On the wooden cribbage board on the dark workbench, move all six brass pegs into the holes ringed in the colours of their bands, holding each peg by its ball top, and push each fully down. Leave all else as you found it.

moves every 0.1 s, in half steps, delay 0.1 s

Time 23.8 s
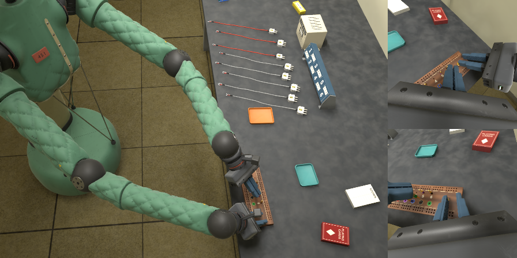C555 R562812372570564533543500410020e408794406 L557800387554567449431500428002e483786532

R498510505 L499520496
Re523484521 L498512501
hold
L499498503
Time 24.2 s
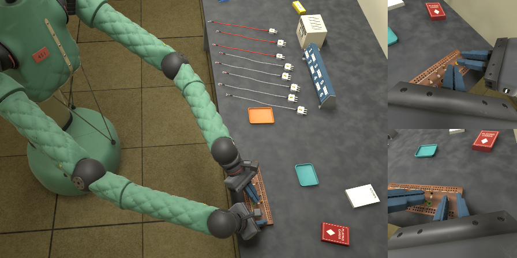C555 R562812372570564533543500410020e408794406 L556805385554567449431500428002e481788530

R496510501
hold
L499496503
hold
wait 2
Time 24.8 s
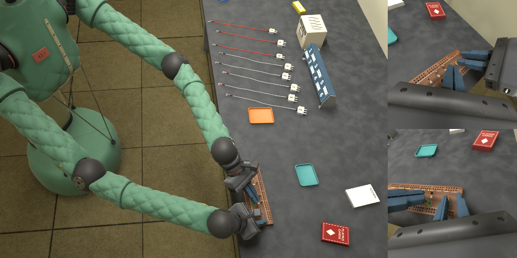C555 R561812372570564533543500410020e409795407 L556805385554567449431500428002e481788530

hold
L499500503
L499504503
L500506504
L500506504
L499504503
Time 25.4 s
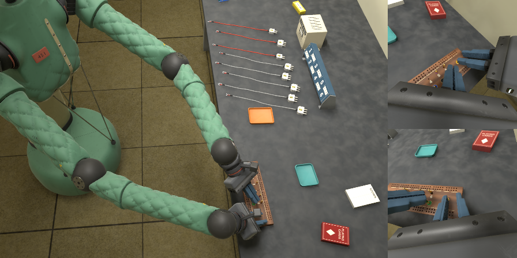C555 R561812372570564533543500410020e409795407 L556806385554567449431500428002e481788530

hold
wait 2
L499500503
L499504503
L499508503
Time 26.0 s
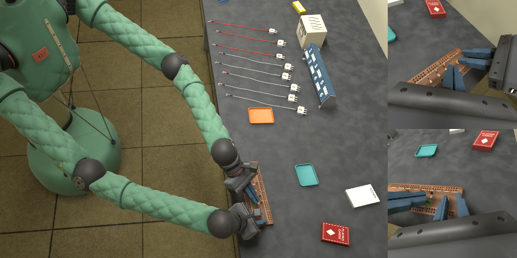C555 R561812372570564533543500410020e409795407 L556807385554567449431500428002e480789530

L499508503
hold
L499498503500500500515
hold
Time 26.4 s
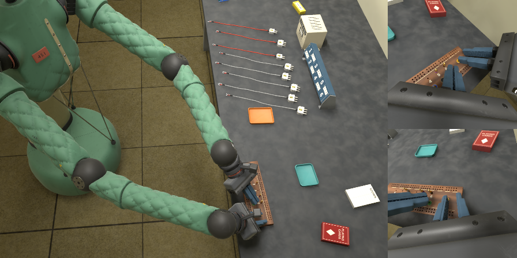C555 R561812372570564533543500410020e409795407 L556808385554566448431500428002e480790530

hold
hold
L499494503
L499484503
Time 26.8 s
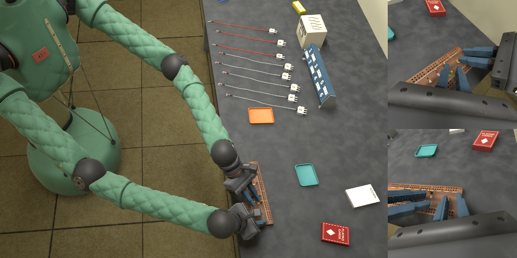C555 R561812372570564533543500410020e409795407 L556808385554567449431500428017e480790530

L501476504
L515474505500504500500
L528480506499508498500
L531492508497508499500
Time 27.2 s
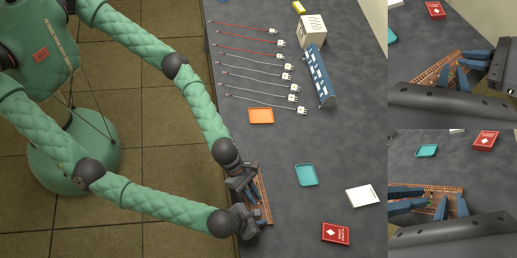C555 R561812372570564533543500410020e409795407 L557805385553567448430500428017e481788530

L526504507497506499500
L513506506
hold
L499496503499500498500
